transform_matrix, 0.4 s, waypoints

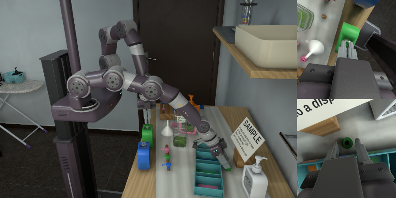R 712 -180 50, 54 -2 -84, -4 -100 0, 44. L 318 -21 154, 5 -17 -98, -95 -30 0, 7. Base. Camera 518 -1069 742, -16 90 -40, 99 17 -3
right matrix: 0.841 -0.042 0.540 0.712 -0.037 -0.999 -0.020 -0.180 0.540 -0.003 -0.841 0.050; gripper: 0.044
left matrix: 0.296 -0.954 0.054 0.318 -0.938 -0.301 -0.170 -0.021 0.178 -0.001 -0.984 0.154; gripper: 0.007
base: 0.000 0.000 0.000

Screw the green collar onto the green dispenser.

right matrix: 0.838 -0.041 0.544 0.722 -0.036 -0.999 -0.021 -0.180 0.544 -0.002 -0.839 0.034
left matrix: 0.296 -0.953 0.056 0.318 -0.938 -0.302 -0.169 -0.021 0.178 -0.002 -0.984 0.153; gripper: 0.000
